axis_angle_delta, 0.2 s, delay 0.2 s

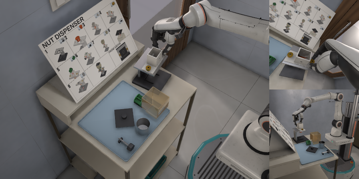R 634 45 169, 2 10 -99, 100 -1 2, 7, tips 21 47 177, 22 87 178, 9 64 89, -14 61 79, -31 59 72. Camera 114 838 1138, 38 -45 -81, -76 -65 0

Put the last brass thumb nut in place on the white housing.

position: 0.0 0.1 -0.2; gripper: 0.0; thumb: 0.0 1.0 -0.2; index: 0.1 -1.0 -0.3; middle: 0.0 0.0 0.0; ring: -0.1 0.0 0.0; little: 0.1 0.0 0.0
